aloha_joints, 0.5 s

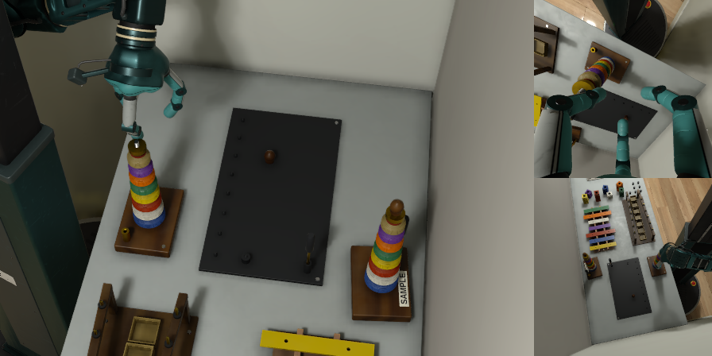R joints 76 -16 138 -44 -113 -113, 58 -195 226, 0 0 -100, 96 28 0, 60, tips 0 -37 152, 34 20 153, -34 19 153. Torso joints 831. Base. Camera -667 -820 1332, 52 28 -81, 49 -87 1
[1.321, -0.273, 2.405, -0.771, -1.972, -1.973, 0.41, 0.000, -0.037, 0.152, 0.034, 0.020, 0.153, -0.034, 0.019, 0.153, 0.831, 0.000, 0.000, 0.000]

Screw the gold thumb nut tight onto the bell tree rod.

[1.336, -0.231, 2.369, -0.767, -1.968, -1.990, 0.43, 0.000, -0.042, 0.153, 0.033, 0.019, 0.153, -0.033, 0.019, 0.153, 0.831, 0.000, 0.000, 0.000]
